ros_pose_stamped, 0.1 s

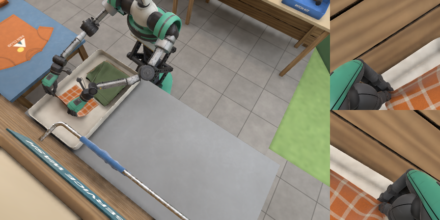R 772 -135 114, 35 15 -93, 93 7 36, 0, tips 15 47 123, 22 52 126, 4 49 126, -13 47 122, -28 49 109. L 769 58 120, 36 -19 -91, -93 4 -37, 0, tips 15 -49 123, 23 -54 127, 5 -49 125, -13 -47 122, -28 -49 109. Base. Camera 789 758 1234, -34 -23 -91, -65 75 6
right_pose: {position: {x: 0.7719, y: -0.1351, z: 0.1137}, orientation: {x: 0.658, y: 0.728, z: 0.176, w: 0.080}}
right_gripper: {position: 0.0000}
right_thumb: {thumb_x: 0.0146, thumb_y: 0.0466, thumb_z: 0.1228}
right_index: {index_x: 0.0222, index_y: 0.0522, index_z: 0.1263}
right_middle: {middle_x: 0.0039, middle_y: 0.0489, middle_z: 0.1257}
right_ring: {ring_x: -0.0125, ring_y: 0.0468, ring_z: 0.1220}
right_little: {little_x: -0.0280, little_y: 0.0494, little_z: 0.1094}
left_pose: {position: {x: 0.7685, y: 0.0580, z: 0.1201}, orientation: {x: -0.666, y: 0.716, z: -0.196, w: 0.069}}
left_gripper: {position: 0.0000}
left_thumb: {thumb_x: 0.0147, thumb_y: -0.0486, thumb_z: 0.1231}
left_index: {index_x: 0.0227, index_y: -0.0535, index_z: 0.1266}
left_middle: {middle_x: 0.0047, middle_y: -0.0494, middle_z: 0.1254}
left_ring: {ring_x: -0.0128, ring_y: -0.0466, ring_z: 0.1220}
left_little: {little_x: -0.0279, little_y: -0.0489, little_z: 0.1094}
base: {forward: 0.0000, left: 0.0000, turn_left: 0.000}

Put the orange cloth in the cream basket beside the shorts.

right_pose: {position: {x: 0.7580, y: -0.1362, z: 0.1141}, orientation: {x: 0.663, y: 0.726, z: 0.170, w: 0.074}}
right_thumb: {thumb_x: 0.0204, thumb_y: 0.0807, thumb_z: 0.1016}
right_index: {index_x: 0.0181, index_y: 0.0259, index_z: 0.1132}
right_middle: {middle_x: 0.0056, middle_y: 0.0372, middle_z: 0.1184}
right_ring: {ring_x: -0.0125, ring_y: 0.0475, ring_z: 0.1219}
right_little: {little_x: -0.0279, little_y: 0.0494, little_z: 0.1094}
left_pose: {position: {x: 0.7555, y: 0.0590, z: 0.1205}, orientation: {x: -0.668, y: 0.717, z: -0.190, w: 0.062}}
left_thumb: {thumb_x: 0.0206, thumb_y: -0.0829, thumb_z: 0.1016}
left_index: {index_x: 0.0183, index_y: -0.0259, index_z: 0.1138}
left_middle: {middle_x: 0.0049, middle_y: -0.0379, middle_z: 0.1194}
left_little: {little_x: -0.0279, little_y: -0.0488, little_z: 0.1094}
base: {forward: -0.0002, left: 0.0001, turn_left: 0.000}
